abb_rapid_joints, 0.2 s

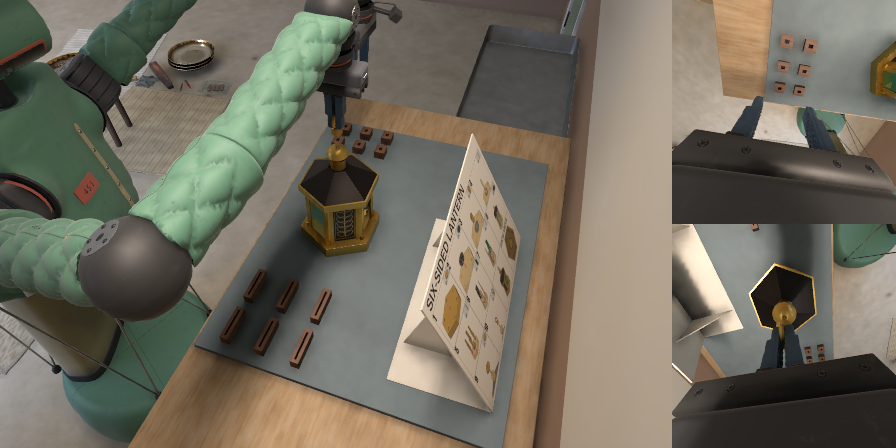R joints 122 31 -96 100 -62 96 -1, 703 -36 322, 0 -1 -100, -94 34 0, 5. L joints 123 52 -109 103 111 -93 25, 748 298 233, 0 0 -100, -39 -92 0, 56. Torso joints 490. Base. Camera 739 -818 918, -4 66 -75, 100 2 -3
T_ROB_R: MoveAbsJ [121.8,30.7,-96.0,99.9,-62.1,95.9,-1.1], vmax, fine, tool0;
T_ROB_R: g_MoveTo 5.4;
T_ROB_L: MoveAbsJ [123.3,51.8,-109.1,103.0,110.9,-92.7,25.3], vmax, fine, tool0;
T_ROB_L: g_MoveTo 55.9;
Set_torso [490.2];
Set_base [0.0,0.0,0.0];

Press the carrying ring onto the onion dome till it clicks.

T_ROB_R: MoveAbsJ [120.9,30.9,-96.3,100.7,-62.8,95.0,-0.8], vmax, fine, tool0;
T_ROB_R: g_MoveTo 0.0;
T_ROB_L: MoveAbsJ [123.3,51.7,-109.1,102.9,110.9,-92.7,25.3], vmax, fine, tool0;
Set_base [0.0,-0.1,0.0];
